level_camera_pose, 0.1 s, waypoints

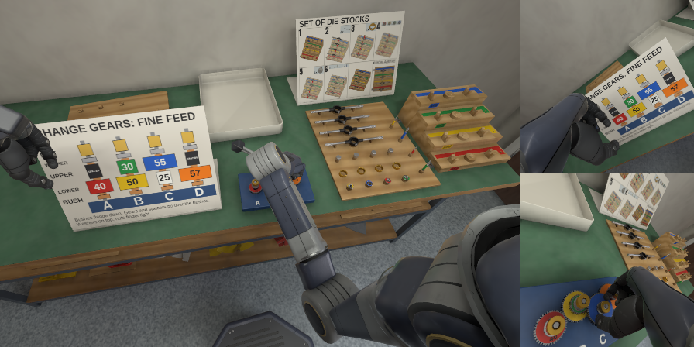R 65 625 426, 0 100 -1, 57 1 82, 14, tips 15 26 125, 16 67 125, 6 43 73, -10 40 66, -22 40 59. L -345 335 242, 0 100 0, 25 0 -97, 14, tips 15 -27 124, 15 -67 126, 7 -44 74, -10 -40 66, -21 -39 59. Base. Head -14 54. Camera 683, 0 81 58, 100 0 0
R516656356500600499557501582014t500500500i500500500m500500500r500500500l500500500 L414584310500600500525500403014t500500500i500500500m500500500r500500500l500500500 B500500500 E500500

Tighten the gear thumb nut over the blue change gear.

R516656356500600499498501600013t501500499i500499500m500500501l501499501 Li500501500m500501500l500500499 E502500
